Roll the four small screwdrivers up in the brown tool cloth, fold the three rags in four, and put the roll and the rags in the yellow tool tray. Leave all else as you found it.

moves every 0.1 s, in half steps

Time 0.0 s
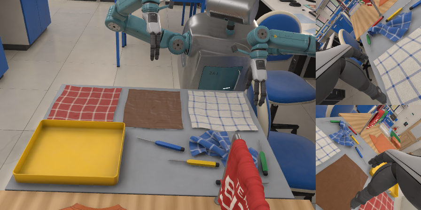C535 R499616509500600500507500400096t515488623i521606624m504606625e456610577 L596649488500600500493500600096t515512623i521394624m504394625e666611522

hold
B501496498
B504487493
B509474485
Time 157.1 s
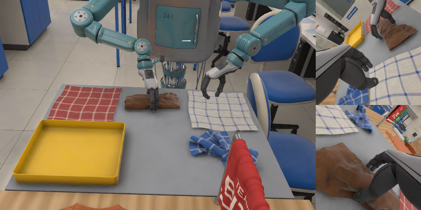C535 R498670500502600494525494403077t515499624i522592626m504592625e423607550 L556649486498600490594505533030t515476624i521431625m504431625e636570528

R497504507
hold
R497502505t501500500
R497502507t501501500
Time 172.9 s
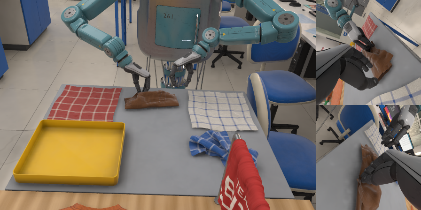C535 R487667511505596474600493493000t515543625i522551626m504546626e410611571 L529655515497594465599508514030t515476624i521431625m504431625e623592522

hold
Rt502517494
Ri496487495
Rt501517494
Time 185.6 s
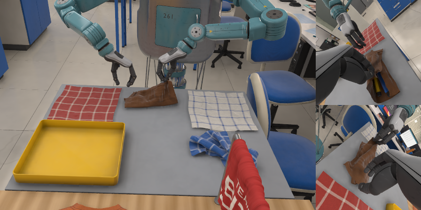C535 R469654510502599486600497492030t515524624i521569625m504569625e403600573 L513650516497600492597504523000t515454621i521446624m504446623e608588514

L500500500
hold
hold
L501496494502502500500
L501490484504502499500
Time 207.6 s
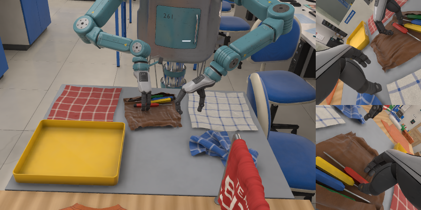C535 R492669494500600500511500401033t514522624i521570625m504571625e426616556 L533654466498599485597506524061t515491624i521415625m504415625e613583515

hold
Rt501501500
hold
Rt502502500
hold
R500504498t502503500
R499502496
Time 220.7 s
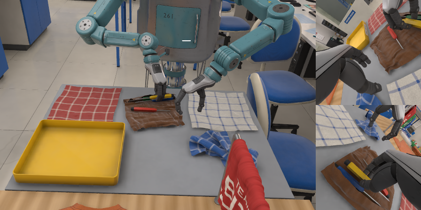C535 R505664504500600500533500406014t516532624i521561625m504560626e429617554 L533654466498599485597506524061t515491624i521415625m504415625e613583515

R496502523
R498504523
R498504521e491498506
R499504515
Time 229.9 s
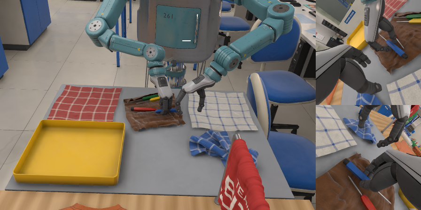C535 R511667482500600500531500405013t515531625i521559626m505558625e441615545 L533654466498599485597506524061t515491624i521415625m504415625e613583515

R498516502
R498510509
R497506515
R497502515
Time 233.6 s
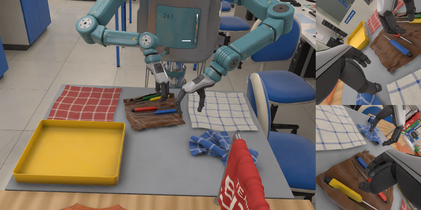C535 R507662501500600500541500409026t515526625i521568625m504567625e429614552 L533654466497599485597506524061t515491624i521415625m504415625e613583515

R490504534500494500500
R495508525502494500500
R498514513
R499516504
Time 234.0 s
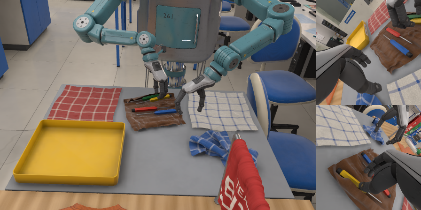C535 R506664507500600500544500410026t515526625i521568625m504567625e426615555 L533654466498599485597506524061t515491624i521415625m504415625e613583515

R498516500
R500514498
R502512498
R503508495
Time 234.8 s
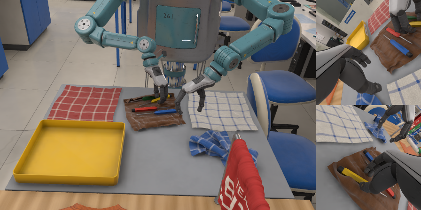C535 R507668505500600500544500410026t515526625i521568625m504567625e427617555 L533654466498599485597506524061t515491624i521415625m504415625e613583515

R503506493
R502506498
R500506500
R500508500
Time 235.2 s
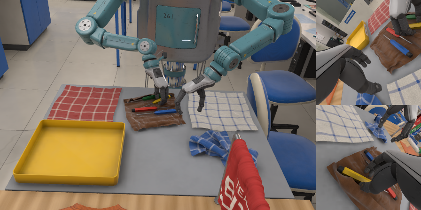C535 R507669505500600500544500410026t515526625i521568625m504567625e428617555 L533654466498599485597506524061t515491624i521415625m504415625e613583515

R498506500
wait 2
R500502500
Rt501500500
hold
Rt500504500i500498501m500497500
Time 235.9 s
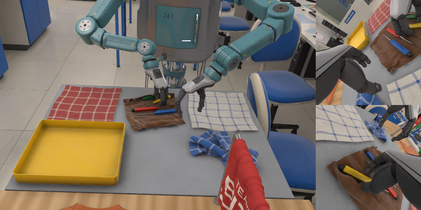C535 R507670505500600500544500410026t515526625i521568625m504567625e428618555 L533654466498599485597506524061t515491624i521415625m504415625e613583515

Rt500506500i500496500m500495500
R500500500i500495500m500495500
Rt500506500i500494500m500495500
Rt500501500i500495500m500499500
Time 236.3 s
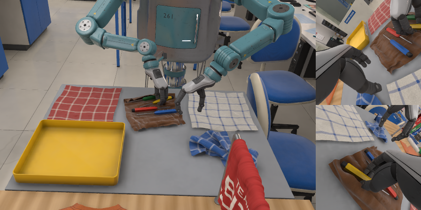C535 R507670505500600500544500410017t515531625i521563626m504563626e428618555 L533654466498599485597506524061t515491624i521415625m504415625e613583515

Ri500494500
Rt500505499i500497499m500497499
Rt501510497i500495498m500496498
Rt501515496i500493497m500494498
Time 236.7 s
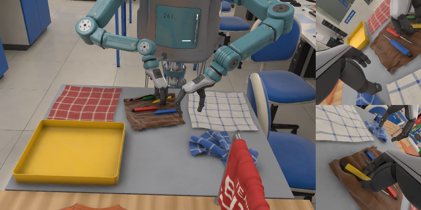C535 R507670505500600500544500410016t515530625i521560626m504562626e428618555 L533654466498599485597506524061t515491624i521415625m504415625e613583515

Rt501515495
hold
R500500502t501514496
R500498502
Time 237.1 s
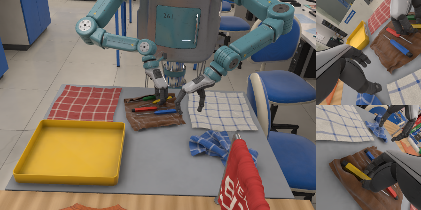C535 R507670505500600500544500410014t515532624i521560625m504562625e428618555 L533654466498599485597506524061t515491624i521415625m504415625e613583515

hold
hold
R498500500
hold
hold
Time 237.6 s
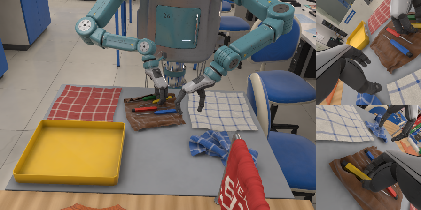C535 R507670505500600500544500410014t515532625i521560625m504562625e428618555 L533654466498599485597506524061t515491624i521415625m504415625e613583515

hold
R500498500
R500496500
R500494500
R500492500
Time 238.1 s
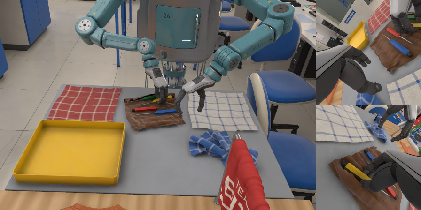C535 R507669505500600500544500410014t515532625i521560625m504562625e428617555 L533654466498599485597506524061t515491624i521415625m504415625e613583515

R500492500
R500494500
R500494500
hold
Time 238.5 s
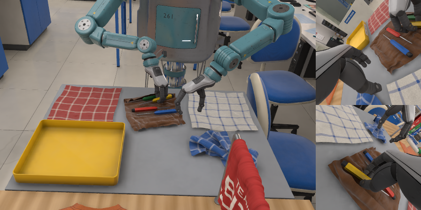C535 R507668505500600500544500410014t515532625i521560625m504562625e428617555 L533654466498599485597506524061t515491624i521415625m504415625e613583515

hold
hold
R500500498500506500500
R499498494500512500500
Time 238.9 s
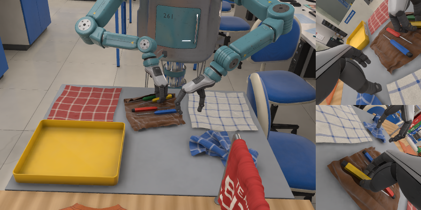C535 R506668505500600500542500409014t515532625i521560625m504562625e428617555 L533654466498599485597506524061t515491624i521415625m504415625e613583515

R498498490500516500500
R498498488498520500500
R500500488500522500500e515504493
R497502484500522500500
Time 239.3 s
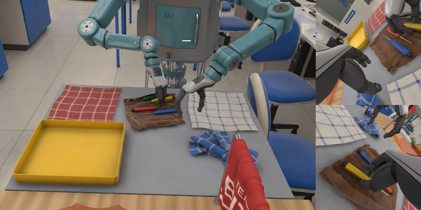C535 R506668502500600500528500404014t515532625i521560625m504562625e430618554 L533654466498599485597506524061t515491624i521415625m504415625e613583515

R497502482500520502500
R497506484500516500500
R498508488500510500500
R499508494
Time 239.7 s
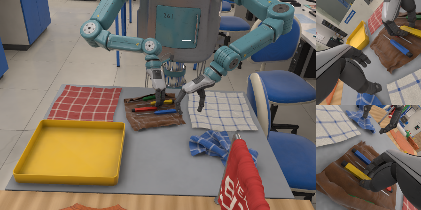C535 R506669499500600500518500402014t515532625i521560625m504562625e433620553 L533654466498599485597506524061t515491624i521415625m504415625e613583515

R500506498
R500506500
R500504500
hold
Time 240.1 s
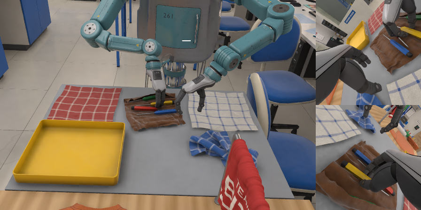C535 R506670499500600500518500402014t515532625i521560625m504562625e434620553 L533654466498599485597506524061t515491624i521415625m504415625e613583515

R498502500
hold
hold
Rt501512497i499494498m500496499
R500502500500502500500t500505498i499499499m500500499
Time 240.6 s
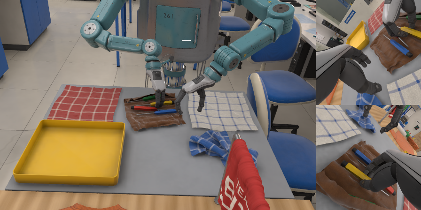C535 R505670499500600500518500402014t515532625i521560625m504562626e434620554 L533654466498599485597506524061t515491624i521415625m504415625e613583515

Rt500497500i500505500m500504500
Rt500494500i500506500m500505500
R500500500t500494500i500506500m500505500
Rt500496500i500503500m500504500
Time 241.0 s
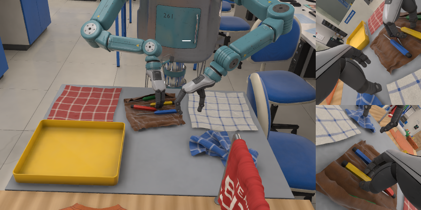C535 R505670499500600500517500401024t515527625i521566625m504566625e434620554 L533654466498599485597506524061t515491624i521415625m504415625e613583515

Rt500499500
hold
hold
Rm500499500
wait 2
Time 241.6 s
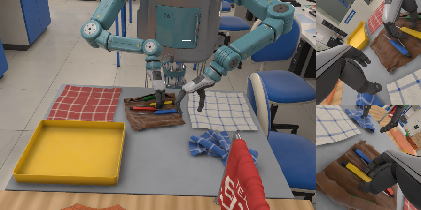C535 R505670499500600500517500402027t515526625i521567625m504568625e434620554 L533654466498599485597506524061t515491624i521415625m504415625e613583515

R500492500
R500482500
R500476500
R500474500500498500500
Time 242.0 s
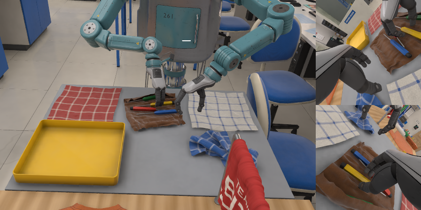C535 R505667499500600500517500401026t515526625i521567625m504568625e433619553 L533654466498599485597506524061t515491624i521415625m504415625e613583515

R494476503500494500500
R489478506500490500500
R483484509500486500500
R480490510500482500500
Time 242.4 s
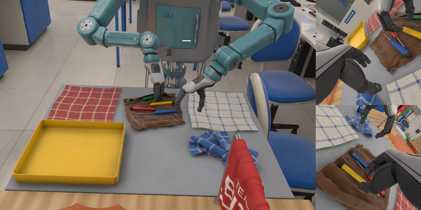C535 R503662500500600500524500403026t515526625i521567625m504568625e430617553 L533654466498599485597506524061t515491624i521415625m504415625e613583515

R483494507500484500500
R487496507500488500500
hold
hold
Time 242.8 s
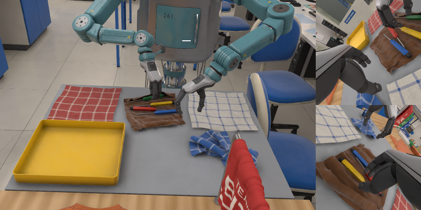C535 R500661502500600499533500405026t515526625i521567625m504568625e425615555 L533654466498599485597506524061t515491624i521415625m504415625e613583515

hold
R500504498500496500500
R499508496500492500500
R499512496500490500500
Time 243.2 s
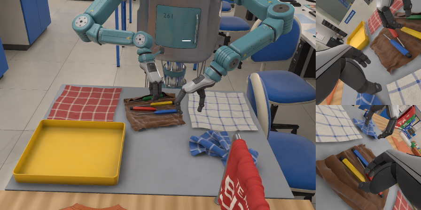C535 R500662501500600499536500407026t515526625i521567625m504568625e425614555 L533654466498599485597506524061t515491624i521415625m504415625e613583515

R500514498500490500500
R500514498502490500500
R498514500502492500500
R499508504
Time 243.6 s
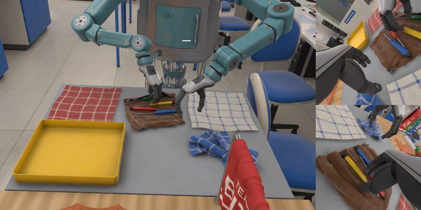C535 R500665501500600500542500409026t515526625i521567625m504568625e424614556 L533654466498599485597506524061t515491624i521415625m504415625e613583515

R496506509502498502500
R494504513505500503500
R493502516507500503500e493490497
R493504516509500504500
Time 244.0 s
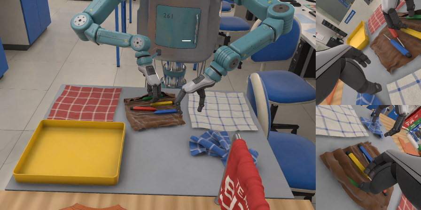C535 R499666504498600504542504410026t515526625i521567625m504568625e423614556 L533654466498599485597506524061t515491624i521415625m504415625e613583515

R492504514511500506500
R494506513513500506500
R494506511513500506500
R496508509511500504500
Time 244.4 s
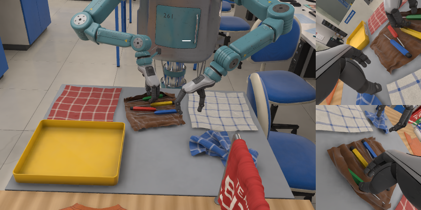C535 R497667507494599513542514410026t515526625i521567625m504568625e424612554 L533654466498599485597506524061t515491624i521415625m504415625e613583515

R497512507
R499512504493500497500
R499512504484500493500
R499514504484500493500
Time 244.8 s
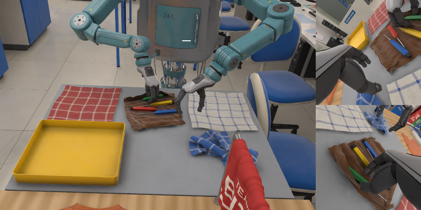C535 R497669508497600506542507410026t515526625i521567625m504566625e422614557 L533654466498599485597506524061t515491624i521415625m504415625e613583515

R498512502487500494500
R500510502491500496500
R500504502493500495500
L500500500
